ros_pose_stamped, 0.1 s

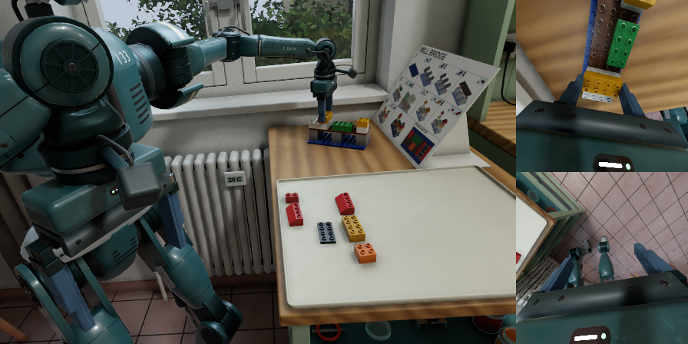R 376 -180 1076, 0 0 -100, 0 -100 0, 110. L 235 695 942, 2 0 -100, 7 -100 0, 62. Base. Camera 636 -315 1315, -50 73 -47, 84 53 -9
right_pose: {position: {x: 0.3757, y: -0.1797, z: 1.0756}, orientation: {x: -1.000, y: 0.000, z: 0.000, w: 0.001}}
right_gripper: {position: 0.1100}
left_pose: {position: {x: 0.2346, y: 0.6949, z: 0.9420}, orientation: {x: -0.999, y: -0.036, z: -0.009, w: 0.001}}
left_gripper: {position: 0.0624}
base: {forward: 0.0000, left: 0.0000, turn_left: 0.000}

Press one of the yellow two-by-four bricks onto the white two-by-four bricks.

right_pose: {position: {x: 0.3764, y: -0.1783, z: 1.0754}, orientation: {x: -1.000, y: 0.000, z: 0.000, w: 0.000}}
left_pose: {position: {x: 0.2345, y: 0.6950, z: 0.9230}, orientation: {x: -0.999, y: -0.036, z: -0.011, w: -0.002}}
left_gripper: {position: 0.0524}
base: {forward: -0.0001, left: 0.0000, turn_left: 0.000}
